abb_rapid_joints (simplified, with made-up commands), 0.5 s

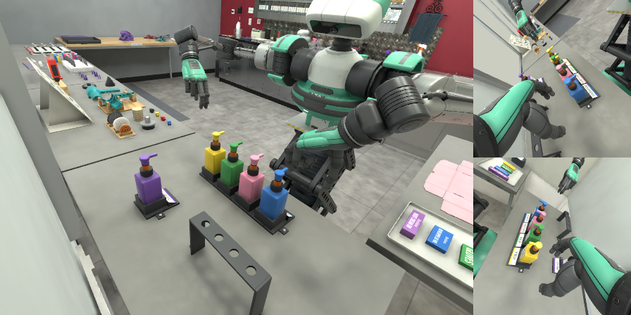R joints 93 81 -75 108 119 -74 -44, 430 -275 279, 0 1 -100, 32 95 1, 70, tips 15 4 124, 24 89 125, 7 90 125, -10 40 66, -22 39 59. L joints 106 60 -93 90 128 -77 -63, 486 216 271, 0 -1 -100, 1 100 -1, 70, tips 15 -4 124, 24 -89 126, 6 -89 125, -10 -40 66, -21 -39 60. Torso joints 270. Base. Camera 901 392 561, -61 -59 -53, -73 68 8
T_ROB_R: MoveAbsJ [92.8,80.6,-75.0,108.3,119.3,-74.4,-43.9], v10, fine, tool0;
T_ROB_R: g_MoveTo 70.1;
T_ROB_R: Set_thumb [14.5,4.4,124.3];
T_ROB_R: Set_index [23.8,89.2,125.5];
T_ROB_R: Set_middle [6.5,89.6,125.4];
T_ROB_R: Set_ring [-9.6,39.9,66.2];
T_ROB_R: Set_little [-21.5,39.1,59.1];
T_ROB_L: MoveAbsJ [106.0,60.3,-93.3,90.3,128.1,-77.3,-62.5], v10, fine, tool0;
T_ROB_L: g_MoveTo 69.7;
T_ROB_L: Set_thumb [15.3,-4.3,124.4];
T_ROB_L: Set_index [23.8,-88.9,125.5];
T_ROB_L: Set_middle [6.5,-89.0,125.5];
T_ROB_L: Set_ring [-9.9,-40.0,65.7];
T_ROB_L: Set_little [-21.0,-38.9,59.6];
Set_torso [270.4];
Set_base [0.0,0.0,0.0];

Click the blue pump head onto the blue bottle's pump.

T_ROB_R: MoveAbsJ [92.2,81.3,-75.0,107.6,119.3,-74.8,-45.5], v20, fine, tool0;
T_ROB_R: g_MoveTo 70.4;
T_ROB_R: Set_thumb [14.6,4.5,124.3];
T_ROB_R: Set_index [23.8,89.4,125.5];
T_ROB_R: Set_middle [6.6,89.8,125.4];
T_ROB_R: Set_ring [-9.7,40.3,66.4];
T_ROB_R: Set_little [-21.2,39.1,58.7];
T_ROB_L: g_MoveTo 70.0;
T_ROB_L: Set_thumb [15.3,-4.1,124.4];
T_ROB_L: Set_index [23.8,-89.1,125.5];
T_ROB_L: Set_middle [6.4,-89.2,125.5];
T_ROB_L: Set_ring [-10.0,-40.5,65.9];
T_ROB_L: Set_little [-20.7,-38.9,59.7];
Set_base [-0.1,-0.1,0.0];
